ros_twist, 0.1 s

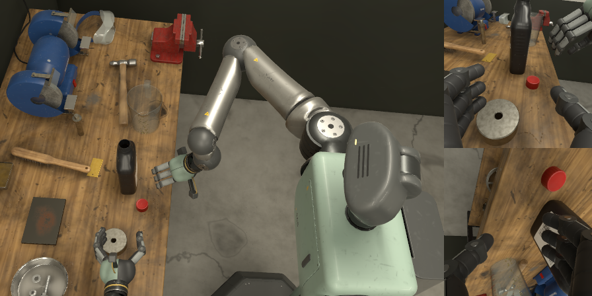R 450 -305 103, 43 -19 -88, 82 48 30, 60, tips 0 -40 145, 23 38 147, 0 37 147, -23 38 147. L 569 -89 120, 7 -97 -22, -100 -8 1, 81, tips 0 51 145, 23 -49 147, 0 -48 147, -23 -48 147. Camera 424 362 1335, -9 -53 -84, -99 -2 12

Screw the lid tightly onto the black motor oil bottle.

right_twist: {linear: {x: 0.041, y: 0.128, z: 0.004}, angular: {x: 0.14, y: 0.65, z: 0.30}}
right_gripper: {position: 0.060}
right_thumb: {thumb_x: 0.000, thumb_y: 0.000, thumb_z: 0.000}
right_index: {index_x: 0.000, index_y: 0.000, index_z: 0.000}
right_middle: {middle_x: 0.000, middle_y: 0.000, middle_z: 0.000}
right_ring: {ring_x: 0.000, ring_y: 0.000, ring_z: 0.000}
left_twist: {linear: {x: 0.000, y: 0.001, z: 0.000}, angular: {x: 0.00, y: 0.00, z: 0.00}}
left_gripper: {position: 0.082}
left_thumb: {thumb_x: 0.000, thumb_y: 0.000, thumb_z: 0.000}
left_index: {index_x: 0.000, index_y: 0.000, index_z: 0.000}
left_middle: {middle_x: 0.000, middle_y: 0.000, middle_z: 0.000}
left_ring: {ring_x: 0.000, ring_y: 0.000, ring_z: 0.000}
